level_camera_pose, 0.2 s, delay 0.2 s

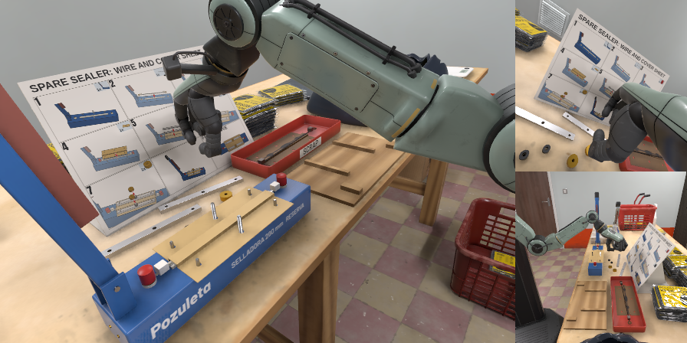R -124 227 519, -10 99 3, -58 -8 81, 17, tips 22 31 129, 23 83 131, 8 53 90, -13 48 80. Base. Camera 352, -4 48 88, 100 9 0
R469557380490599503442492581017t500500500i500500500m500500500r500500500 B500500500

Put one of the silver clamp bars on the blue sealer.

R467561388488599504447490584012t500503500i500495500
